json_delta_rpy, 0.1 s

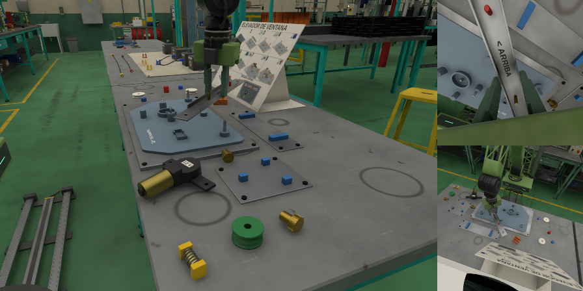R 758 -2 93, -1 5 -100, 70 -71 -4, 35. Base. Camera 483 -725 301, 33 85 -42, 93 -37 -1

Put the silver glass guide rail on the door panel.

{"arm": {"position": {"x": -2.1, "y": 7.4, "z": -0.2}, "rotation": {"roll": -0.2, "pitch": -0.5, "yaw": 5.8}, "grip": 0.25}}
